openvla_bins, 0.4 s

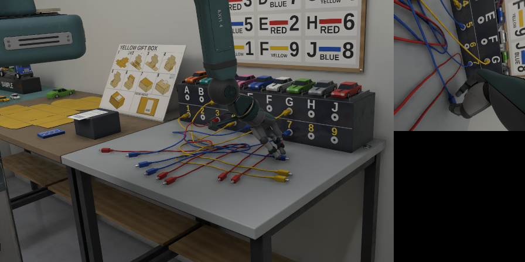R 216 55 1124, 50 87 -3, 52 -27 81, 10, tips 15 29 124, 15 65 126, 6 43 74. Base. Camera 407, -7 -96 -28

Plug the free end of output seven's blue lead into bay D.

129 134 130 128 128 128 25 129 129 128 128 129 128 128 128 128 128 128 128
